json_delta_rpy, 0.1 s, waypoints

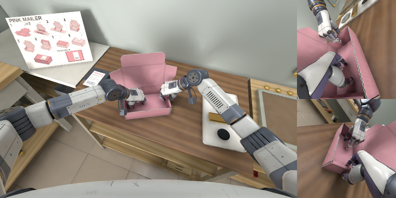R 558 -97 43, 14 1 -99, 11 99 3, 5, tips 14 31 124, 17 57 124, 7 45 64, -10 43 57, -22 41 52. L 538 56 19, 14 3 -99, -36 93 -3, 27, tips 15 -18 125, 15 -76 126, 6 -44 75, -10 -41 65, -22 -39 60. Base. Head 0 55. Camera 120 0 657, 58 0 -81, 0 -100 0

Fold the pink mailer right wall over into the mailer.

{"right": {"position": {"x": 0.9, "y": -0.9, "z": 3.0}, "rotation": {"roll": 0.2, "pitch": 0.3, "yaw": -0.1}, "grip": 0.22, "thumb": {"thumb_x": 1.0, "thumb_y": -11.0, "thumb_z": 1.0}, "index": {"index_x": -1.9, "index_y": 15.1, "index_z": 1.7}, "middle": {"middle_x": 0.0, "middle_y": -1.0, "middle_z": 6.0}, "ring": {"ring_x": 0.0, "ring_y": -2.0, "ring_z": 5.0}, "little": {"little_x": 1.0, "little_y": -1.0, "little_z": 7.0}}, "left": {"position": {"x": -1.7, "y": 1.8, "z": -9.4}, "rotation": {"roll": -0.4, "pitch": 0.3, "yaw": 0.1}, "grip": 0.31, "thumb": {"thumb_x": 3.9, "thumb_y": 2.8, "thumb_z": 0.6}, "index": {"index_x": 0.1, "index_y": 1.0, "index_z": -0.3}, "middle": {"middle_x": -0.8, "middle_y": -0.3, "middle_z": 0.6}, "ring": {"ring_x": 0.0, "ring_y": 0.0, "ring_z": 0.2}, "little": {"little_x": 0.2, "little_y": 0.0, "little_z": 0.0}}, "base": {"forward": 0.3, "left": 0.4, "turn_left": 0.0}, "head": {"pan": -0.4, "tilt": -0.1}}
